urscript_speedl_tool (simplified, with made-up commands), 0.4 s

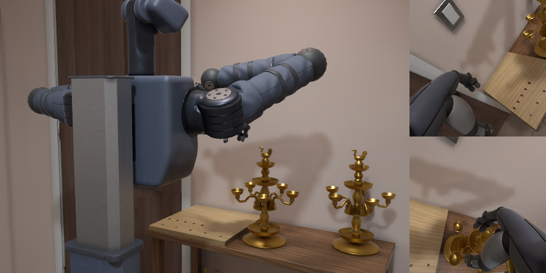R 99 171 1429, 0 100 0, 80 0 61, 52, tips 15 13 125, 24 80 126, 6 81 125, -10 40 66, -21 39 59. L -176 187 1588, 0 100 0, -84 0 -55, 77, tips 15 -1 124, 24 -92 125, 6 -92 125, -10 -40 66, -21 -39 60. Base. Camera 529, 0 12 99, 100 0 0

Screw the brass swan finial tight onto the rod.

right: speedl(in_tool([0.031, -0.029, -0.001, 0.00, 0.00, 0.00]), a=5)
right: rq_move(116)
right: set_thumb([0.000, 0.000, 0.000])
right: set_index([0.000, 0.000, 0.000])
right: set_middle([0.000, 0.000, 0.000])
right: set_ring([0.000, 0.000, 0.002])
right: set_little([0.000, 0.000, 0.000])
left: speedl(in_tool([0.000, 0.000, 0.000, 0.00, 0.00, 0.00]), a=5)
left: rq_move(50)
left: set_thumb([0.000, 0.000, 0.000])
left: set_index([0.000, 0.000, 0.000])
left: set_middle([0.000, 0.000, 0.000])
left: set_ring([0.000, 0.000, 0.000])
left: set_little([0.000, 0.000, 0.000])
set_base([0.000, 0.000, 0.000])
